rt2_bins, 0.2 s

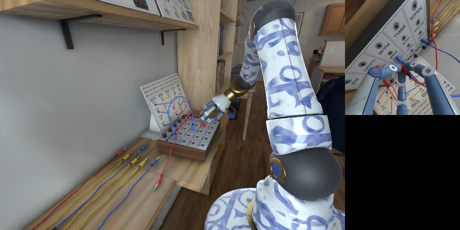R 414 -328 126, 63 33 -71, 62 33 71, 10, tips 0 -11 145, 13 5 146, -13 6 146. Base. Camera 120 356 459, 53 -76 -39, -83 -56 -4

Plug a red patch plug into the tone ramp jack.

0 127 129 121 133 128 128 255 128 128 128 128 128 128 128 128 128 128 128 128
